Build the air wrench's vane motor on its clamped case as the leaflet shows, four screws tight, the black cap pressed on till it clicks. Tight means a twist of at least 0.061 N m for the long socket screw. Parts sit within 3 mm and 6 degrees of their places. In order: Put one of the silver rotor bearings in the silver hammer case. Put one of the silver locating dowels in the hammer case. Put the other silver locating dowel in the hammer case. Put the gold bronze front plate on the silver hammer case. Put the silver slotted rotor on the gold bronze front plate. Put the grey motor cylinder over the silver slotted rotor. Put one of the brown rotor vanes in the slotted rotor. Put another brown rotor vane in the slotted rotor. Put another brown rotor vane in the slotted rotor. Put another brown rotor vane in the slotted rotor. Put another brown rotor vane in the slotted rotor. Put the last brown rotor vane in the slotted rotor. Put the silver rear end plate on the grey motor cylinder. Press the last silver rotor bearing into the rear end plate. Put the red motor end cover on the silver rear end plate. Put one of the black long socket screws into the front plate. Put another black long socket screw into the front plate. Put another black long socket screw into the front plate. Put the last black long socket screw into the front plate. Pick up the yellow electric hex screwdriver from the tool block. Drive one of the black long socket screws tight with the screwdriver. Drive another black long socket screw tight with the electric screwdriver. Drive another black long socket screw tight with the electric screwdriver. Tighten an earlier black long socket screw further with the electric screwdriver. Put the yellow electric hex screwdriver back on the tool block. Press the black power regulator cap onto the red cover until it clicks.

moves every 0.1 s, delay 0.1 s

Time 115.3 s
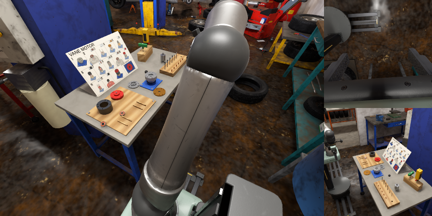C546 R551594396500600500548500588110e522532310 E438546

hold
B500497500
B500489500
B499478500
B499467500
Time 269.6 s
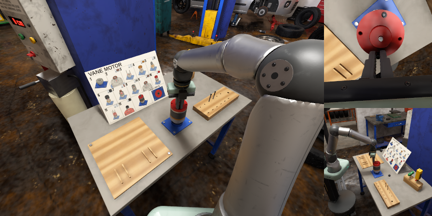C545 R519625375501600500599499512007e547531297 E502545

hold
hold
R500500500500500500510
hold
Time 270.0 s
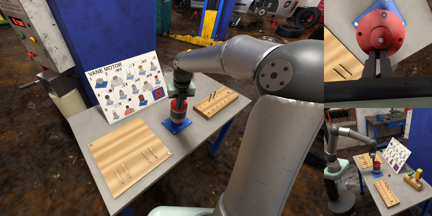C545 R519625375500600500599500512007e547531297 E502545

hold
hold
R500497500
R500493500
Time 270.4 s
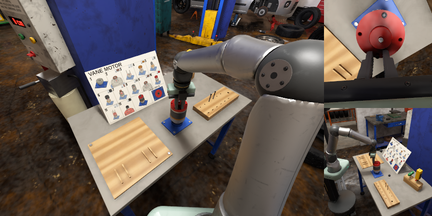C545 R519625375501600500599499512017e547531297 E502545

R505487504500503500500
R514480513501508500500
R525485522502511500506
R535501530502512500500
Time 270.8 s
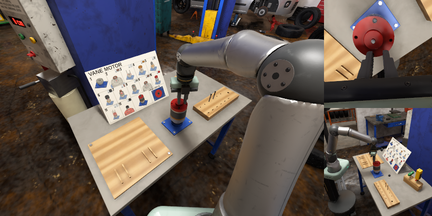C545 R525618380501600501600499502018e548531297 E502545

R541512535502512500500
R542515536502511500500
R541515535502511499500
R541515535502511499500
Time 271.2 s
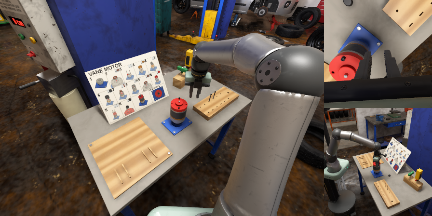C545 R544624396501600504599499484023e555539308 E502545

R541515536502511500500
R541515536502511500500
R540515535502511499500
R540514535503511499500
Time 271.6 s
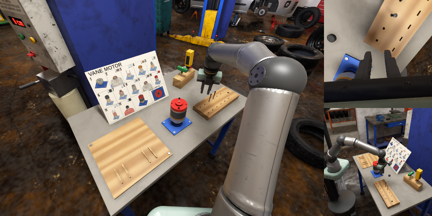C545 R562630411503600505594499467023e561550320 E502545

R533516529503510499500
R520520517502507500500
R508517507501504500500e507511507
R503508502
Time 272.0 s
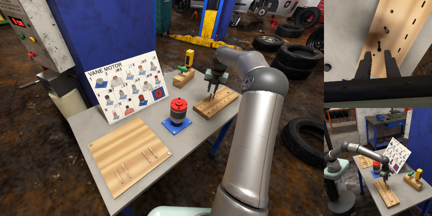C545 R572637420503600507590500457023e564558327 E502545

hold
hold
hold
hold
R500505500500501500500
